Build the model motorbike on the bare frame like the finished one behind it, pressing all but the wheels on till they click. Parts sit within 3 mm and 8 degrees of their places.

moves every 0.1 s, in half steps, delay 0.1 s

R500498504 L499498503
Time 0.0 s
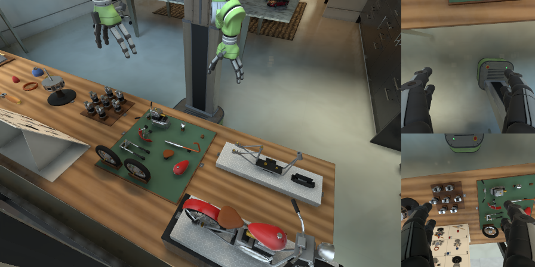C549 R420594444500600500586500450126t518426647i518574647m482574647r482426647e430548519 L531630458500600500414500550126t518574647i518426647m482426647r482574647e526589532

B503502499
B510508497
B520515495
B530522493
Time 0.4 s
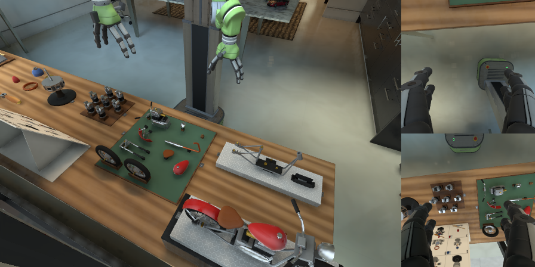C549 R419593441500600500586500449126t518426647i518574647m482574647r482426647e430547514 L530629454500600499414500551126t518574647i518426647m482426647r482574647e527589526

B538528491
B544532489
B548535488
B549536488
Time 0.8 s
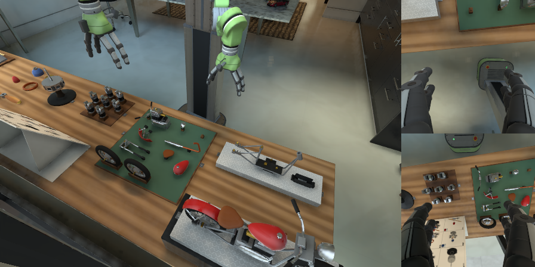C549 R417594419500600500584500446126t518426647i518574647m482574647r482426647e430547493 L528630428500600500416500554126t518574647i518426647m482426647r482574647e527589502

B549536488
B546533489
B541530490
B534525492
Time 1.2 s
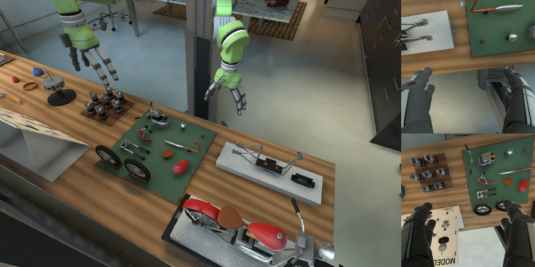C549 R414594396500600501582500443126t518426647i518574647m482574647r482426647e430548471 L526630402500600500418500557126t518574647i518426647m482426647r482574647e526589477

B526519494
B516512496
hold
hold
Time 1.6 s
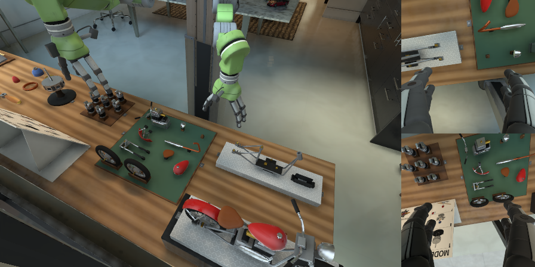C549 R412594387500600501582500442126t518426647i518574647m482574647r482426647e429548462 L524630391500600501418500558126t518574647i518426647m482426647r482574647e526589467

hold
hold
hold
hold
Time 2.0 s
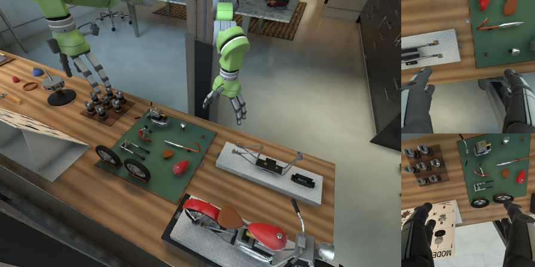C549 R412594390500600500582500442126t518426647i518574647m482574647r482426647e429547462 L524630394500600500418500558126t518574647i518426647m482426647r482574647e526589467

hold
hold
hold
hold
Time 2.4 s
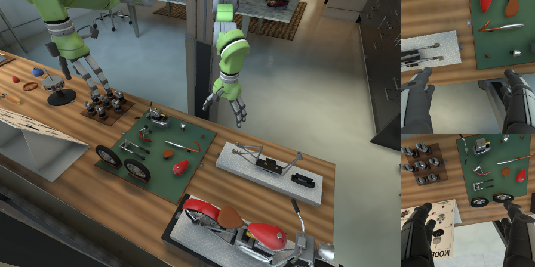C549 R413594388500600501582500442126t518426647i518574647m482574647r482426647e429547462 L524630392500600500418500558126t518574647i518426647m482426647r482574647e526589467

R480504521t500503500i500498500m500498500r500502500 L477502502498508501500t500497500i500503500m500503500r500497500
R457512534t500508500i500492500m500492500r500508500 L452508497496516501500t500492500i500509500m500509500r500491500
R433522550t500512500i500488500m500488500r500512500e469536531 L427510494495528504500t500488500i500512500m500512500r500488500e495504498
R418526564t500510500i500489500m500489500r500511500 L407512493493536505500t500489500i500511500m500511500r500489500
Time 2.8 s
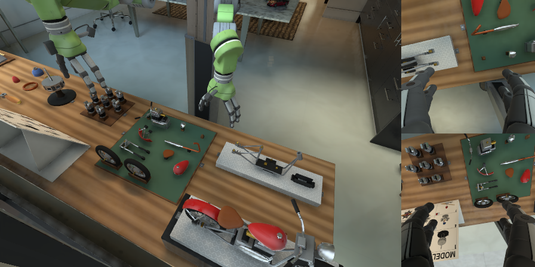C549 R404597394500600500582500442116t518434647i518566647m482566647r482434647e425552467 L515632392499600498426500567116t518566647i518434647m482434647r482566647e525590467

R407530575t500508500i500489500m500489500r500511500 L394512492493542503500t500492500i500511500m500511500r500489500
R403528576t500506500i500489500m500489500r500511500 L388510492493546503500t500494500i500511500m500511500r500489500
R412528571t500505500i500489500m500489500r500511500 L385512491493546503500t500495500i500511500m500511500r500489500
R423524562t500505500i500489500m500489500r500511500 L383516492494546500500t500495500i500511500m500511500r500489500
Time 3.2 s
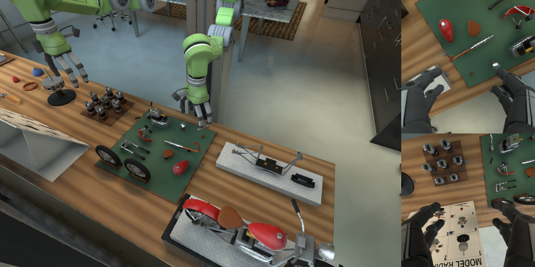C549 R384603410500600500582499442093t518444647i518553647m482553647r482447647e417559477 L491635389496600494452503588093t518556647i518448647m482448647r482552647e520592462

R441518547t500507500i500489500m500489500r500511500 L383518492496546500500t500493500i500511500m500511500r500489500
R461512532t500508500i500496500m500496500r500504500 L385518491496544500500t500492500i500511500m500511500r500489500
R481506518t500509500i500496500m500496500r500504500 L387520490497544497500t500491500i500505500m500505500r500495500
Rt500509500i500497500m500497500r500503500 L388522492498542494500t500491500i500505500m500505500r500495500
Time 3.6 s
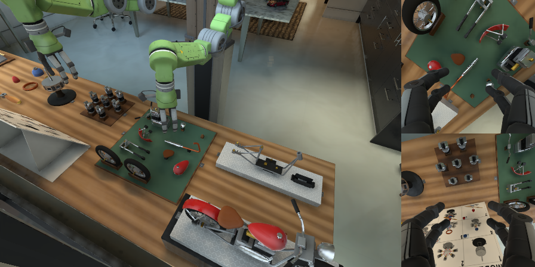C549 R374606417500600500582500442075t518452647i518544647m482544647r482456647e413562481 L465639387497600493484506599072t518547647i518459647m482459647r482541647e510593454

R501498502t500502500i500491499m500491499r500509499 L386526493500542494500t500491500i500504500m500504500r500496500
Rt500518497i500467492m500467492r500533492 L386530495502544493500t500501500i500501500m500501500r500499500
Rt500501500i500500499m500500499r500500499 L388534494502544493500t500489498i500521496m500521496r500479496
Rt500500499i500508501m500508501r500492501 L393538495503544492500t500498500i500501500m500501500r500499500
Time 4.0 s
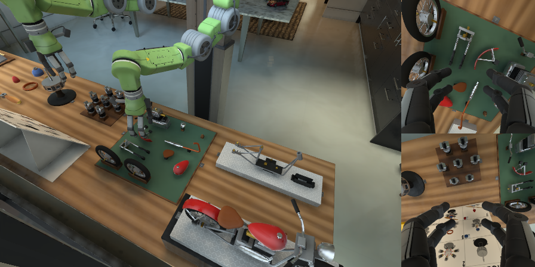C549 R374606417500600500582500442042t518465646i518524644m482524644r482476644e413562481 L440646385502600495517504598060t518541647i518465646m482465646r482535647e493589444

Rt500494501 L411544496503542492500t500490499i500511498m500511498r500489498
Rt500498500 L432550496503536492500t500501500i500491501m500491501r500509501
L463548499503524497500
L489538500500512500500
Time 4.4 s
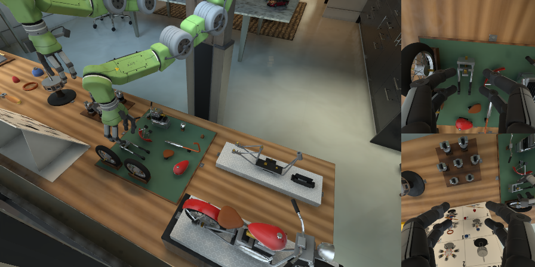C549 R374607417500600500582500442065t518459647i518541647m482541647r482459647e413562481 L425657384507600498542499591053t518536646i518467646m482467646r482533646e479584436

L503522501
hold
hold
hold
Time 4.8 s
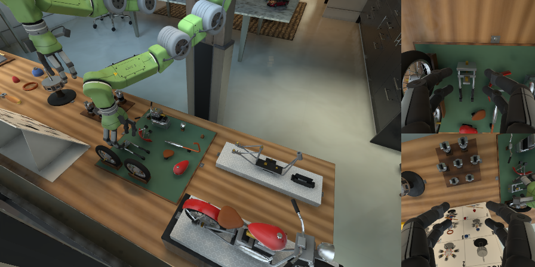C549 R374606417500600500582500442065t518459647i518541647m482541647r482459647e413562481 L425660384507600497543500590057t518537646i518463646m482463646r482537646e479585436

hold
hold
R503498503
L503496503
hold
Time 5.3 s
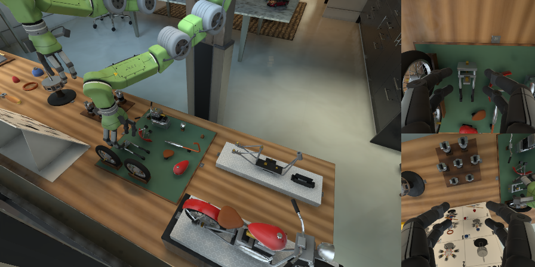C549 R374606417500600500582500442065t518459647i518541647m482541647r482459647e413562481 L425660384507600497543500590057t518537646i518463646m482463646r482537646e479585436

hold
hold
L504514499
L506528498
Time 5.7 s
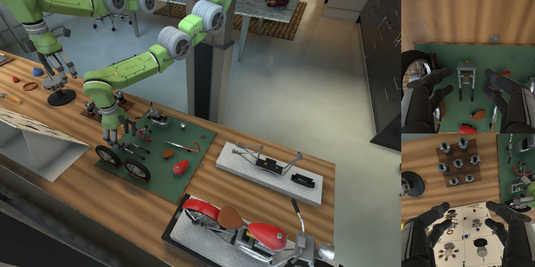C549 R374606417500600500582500442065t518459647i518541647m482541647r482459647e413562481 L425661384507600497543500590057t518537646i518463646m482463646r482537646e479585436

L506534498499498498500
L504532499
L503524501
L503514503
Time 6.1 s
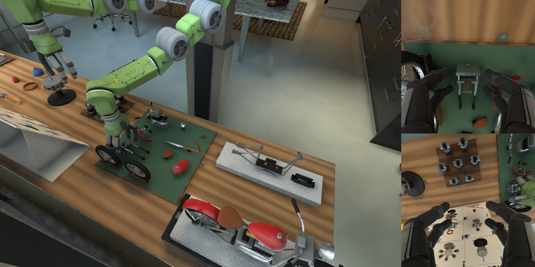C549 R374606417500600500582500442065t518459646i518541647m482541647r482459647e413562481 L425668383508600497543499590057t518537646i518463646m482463646r482537646e477585435

L501504504
hold
hold
hold
Lt500498500i500503500m500503500r500497500
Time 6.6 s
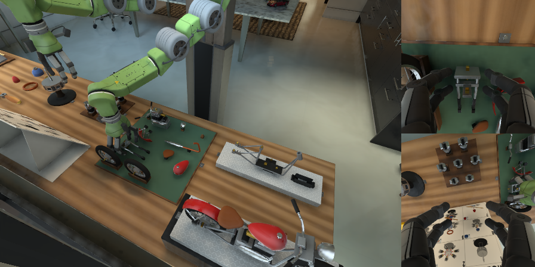C549 R374606417500600500582500442065t518459646i518541647m482541647r482459647e413562481 L425669383508600497543499590057t518537646i518463646m482463646r482537646e477585435

Lt500492500i500508500m500508500r500492500
Lt500489500i500512500m500512500r500488500
Lt500489500i500512500m500512500r500489500
Lt500497500i500505499m500505499r500495499
Lt500493498i500511497m500510497r500490497
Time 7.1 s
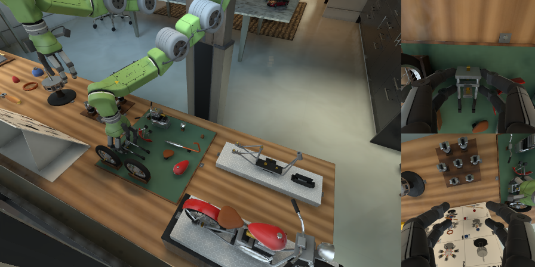C549 R374606417500600500582500442065t518459647i518541647m482541647r482459647e413562481 L425669383508600497543499590040t518528647i518471647m482473647r482527647e477585435

Lt500488496i500519494m500517494r500483494
Lt500487496i500519494m500518495r500482495
Lm500517495r500483495
hold
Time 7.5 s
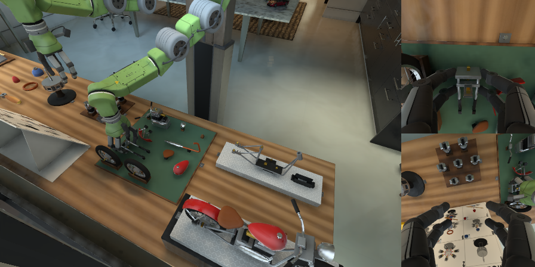C549 R374606417500600500582500442065t518459647i518541647m482541647r482459647e413562481 L425669383508600497543499590039t518527646i518473646m482474646r482526646e477585435

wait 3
L503496503
hold
hold
L503474503e506512504
L503446501499500503500e512512508
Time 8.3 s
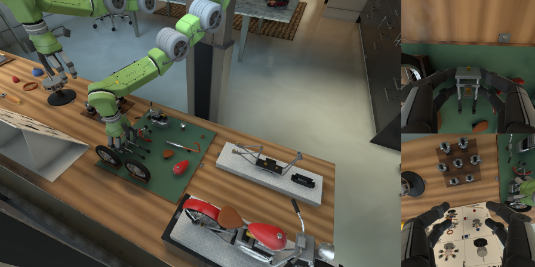C549 R374606417500600500582500442065t518459646i518541647m482541647r482459647e413562481 L425668384508600497543499590039t518527646i518473646m482474646r482526646e478586435

R503496503 L497420497496500506500e511502506
L490400491494500507500
L481390484494500507500
L472386477494500507500
